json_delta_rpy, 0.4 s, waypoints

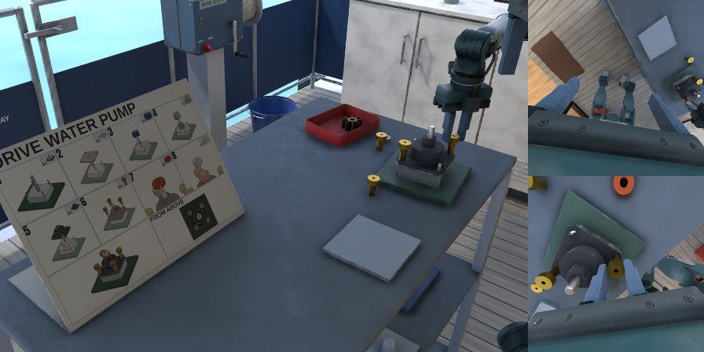R 334 -341 964, 0 0 -100, -99 -15 0, 26. L 472 89 1267, 0 0 -100, 0 -100 0, 110. Base. Camera 860 672 1510, -8 -85 -53, -100 9 1

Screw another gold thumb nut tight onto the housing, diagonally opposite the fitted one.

{"right": {"position": {"x": -0.1, "y": -0.3, "z": -0.8}, "rotation": {"roll": 0.7, "pitch": 0.2, "yaw": -28.3}, "grip": 0.00}, "left": {"position": {"x": 0.0, "y": -0.3, "z": 0.0}}, "base": {"forward": 0.0, "left": 0.1, "turn_left": 0.0}}
